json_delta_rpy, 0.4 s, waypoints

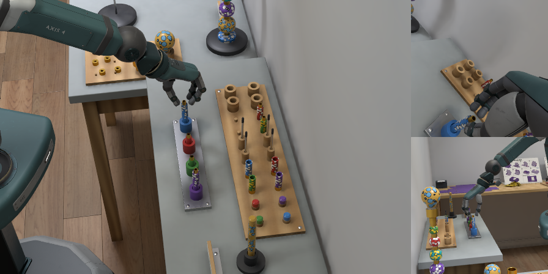R 449 270 101, 0 0 -100, 84 55 0, 18, tips 15 31 124, 24 64 125, 6 64 125. Base. Camera 835 -831 1210, -20 65 -73, 96 27 -2

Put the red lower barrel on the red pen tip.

{"arm": {"position": {"x": 45.5, "y": 22.9, "z": 20.0}, "rotation": {"roll": 0.1, "pitch": 0.1, "yaw": 0.1}, "grip": 0.21, "thumb": {"thumb_x": 0.4, "thumb_y": -2.3, "thumb_z": 0.3}, "index": {"index_x": 0.0, "index_y": 1.2, "index_z": 0.0}, "middle": {"middle_x": 0.1, "middle_y": 0.9, "middle_z": 0.0}}, "base": {"forward": -0.7, "left": 0.0, "turn_left": 0.0}}
